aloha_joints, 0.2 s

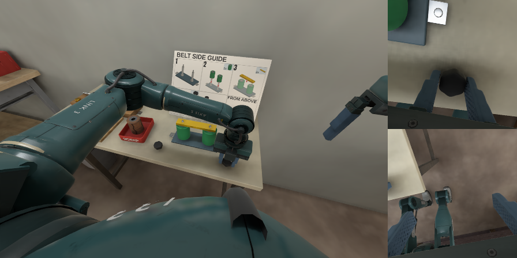R joints 119 62 -96 116 -69 102 -125, 373 -266 247, -1 0 -100, 0 -100 0, 110. L joints 86 11 -101 98 -96 79 84, 390 -25 18, 0 0 -100, -6 -100 0, 35. Torso joints 384. Base. Head 16 46. Camera 107 22 463, 67 19 -72, 27 -96 0
[1.503, 0.193, -1.757, 1.706, -1.669, 1.379, 1.465, 0.32, 2.080, 1.088, -1.672, 2.021, -1.198, 1.787, -2.181, 1.00, 0.384, 0.000, 0.000, 0.000, 0.278, 0.804]

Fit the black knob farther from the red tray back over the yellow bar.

[1.503, 0.193, -1.757, 1.707, -1.669, 1.379, 1.466, 0.01, 2.080, 1.089, -1.672, 2.021, -1.198, 1.787, -2.181, 1.00, 0.384, 0.000, 0.000, 0.000, 0.276, 0.803]
